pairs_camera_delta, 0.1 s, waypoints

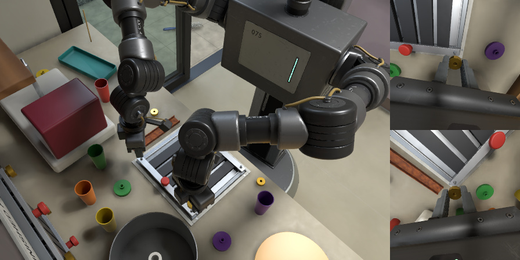R -162 55 932, -3 57 82, 13 81 -57, 24. L -8 191 842, -3 58 82, 60 66 -45, 24. Base. Camera 886, 3 -58 -82

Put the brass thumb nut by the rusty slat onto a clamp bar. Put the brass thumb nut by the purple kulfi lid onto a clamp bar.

R: position x=+0 y=+15 z=+21 rotation rx=+0.5 ry=-7.4 rz=-10.6 grip=-6 | L: position x=-1 y=+15 z=+21 rotation rx=+0.5 ry=-8.4 rz=-12.0 grip=-6 | base forward=+0 left=+0 turn_left=+0.0
